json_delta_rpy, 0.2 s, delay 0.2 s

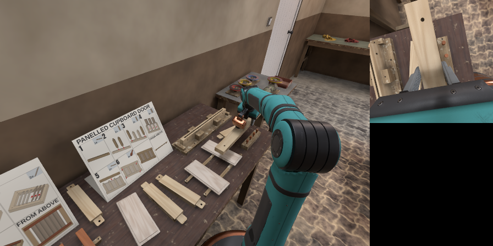R 385 -574 128, 2 -37 -93, -100 2 -3, 50. Base. Camera 97 402 774, 50 -65 -58, -78 -62 3

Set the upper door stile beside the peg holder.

{"arm": {"position": {"x": -23.6, "y": -0.8, "z": -30.9}, "rotation": {"roll": 0.8, "pitch": 0.5, "yaw": 0.8}, "grip": 0.34}}
